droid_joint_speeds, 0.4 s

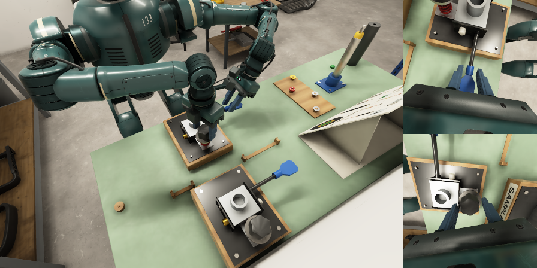R joints 104 0 -98 77 -74 85 -33, 444 75 124, 0 0 -100, 95 31 0, 54. L joints 52 75 -52 123 105 -75 -47, 358 221 78, -1 -50 -86, -100 1 0, 31. Torso joints 242. Base. Camera 782 -88 606, -55 25 -80, 47 88 -5

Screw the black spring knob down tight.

[0.24, 0.23, 0.19, 0.17, 0.18, 0.25, -0.01, 0.51, 0.20, 0.26, 0.26, -0.07, 0.44, -0.34, -0.12, 0.72, 0.000, 0.000, 0.000, 0.000]
